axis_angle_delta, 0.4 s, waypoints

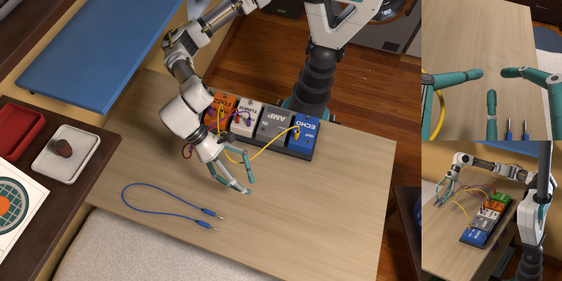R 655 -94 907, 11 71 -70, 94 -30 -16, 31, tips 0 -22 200, 20 11 199, -19 11 200. Base. Camera 1091 -6 1842, -49 -22 -84, -37 93 -2

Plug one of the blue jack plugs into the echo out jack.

position: 3.3 -4.7 -4.0; rotation: 0.14 0.75 -0.64 34.0; thumb: 0.0 0.0 0.0; index: 0.0 0.0 0.0; middle: 0.0 0.0 0.0
base: 0.0 0.0 0.0
